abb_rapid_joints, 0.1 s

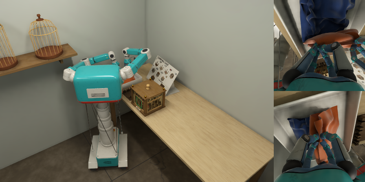R joints 92 63 -88 98 103 -85 -101, 469 -276 144, -9 -6 -99, -88 47 6, 4, tips 0 -7 123, 10 0 122, 0 10 119, -9 0 122. L joints 87 1 -59 67 -101 85 60, 422 -161 144, -1 -28 -96, 95 -32 8, 0, tips 0 4 116, 7 0 128, 0 -6 128, -8 0 120. Torso joints 409. Base. Camera -1639 -314 1353, 81 -2 -59, -4 -100 -2
T_ROB_R: MoveAbsJ [92.3,63.0,-87.9,97.6,103.2,-84.8,-101.0], vmax, fine, tool0;
T_ROB_R: g_MoveTo 4.0;
T_ROB_R: Set_thumb [0.0,-7.4,123.0];
T_ROB_R: Set_index [9.8,0.0,122.4];
T_ROB_R: Set_middle [0.0,10.0,119.2];
T_ROB_R: Set_ring [-9.0,0.0,121.7];
T_ROB_L: MoveAbsJ [87.4,1.4,-58.9,67.1,-101.0,84.9,60.0], vmax, fine, tool0;
T_ROB_L: g_MoveTo 0.0;
T_ROB_L: Set_thumb [0.0,3.9,115.5];
T_ROB_L: Set_index [6.9,0.0,128.1];
T_ROB_L: Set_middle [0.0,-6.2,127.8];
T_ROB_L: Set_ring [-8.1,0.0,120.0];
Set_torso [409.3];
Set_base [0.0,0.0,0.0];

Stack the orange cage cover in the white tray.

T_ROB_R: MoveAbsJ [91.1,60.3,-87.7,93.8,102.2,-83.5,-102.1], vmax, fine, tool0;
T_ROB_R: g_MoveTo 0.0;
T_ROB_R: Set_thumb [0.0,15.9,106.7];
T_ROB_R: Set_index [-20.2,0.0,99.6];
T_ROB_R: Set_middle [0.0,-10.2,104.5];
T_ROB_R: Set_ring [19.4,0.0,99.6];
T_ROB_L: MoveAbsJ [87.6,0.9,-60.2,63.7,-101.5,84.9,57.3], vmax, fine, tool0;
T_ROB_L: Set_thumb [0.0,-1.8,111.8];
T_ROB_L: Set_index [-36.5,0.0,94.2];
T_ROB_L: Set_middle [0.0,37.1,94.1];
T_ROB_L: Set_ring [14.6,0.0,102.8];
